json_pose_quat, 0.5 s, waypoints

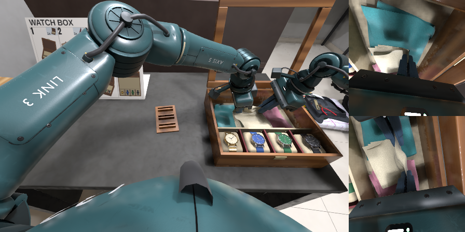R 519 -278 39, 11 37 -92, 99 8 15, 3. L 508 -191 39, 17 -28 -94, 99 7 16, 3. Base. Head 6 49. Camera 107 8 432, 66 7 -75, 10 -100 0
{"right": {"position": [0.519, -0.278, 0.039], "rotation": [0.082, -0.655, -0.730, -0.179], "gripper": 0.003}, "left": {"position": [0.508, -0.191, 0.039], "rotation": [0.161, 0.681, 0.713, -0.044], "gripper": 0.003}, "base": [0.000, 0.000, 0.000], "head": [0.100, 0.851]}

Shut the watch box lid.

{"right": {"position": [0.521, -0.278, 0.041], "rotation": [0.078, -0.654, -0.730, -0.184], "gripper": 0.026}, "left": {"position": [0.508, -0.191, 0.041], "rotation": [0.166, 0.681, 0.712, -0.038], "gripper": 0.028}, "head": [0.101, 0.851]}
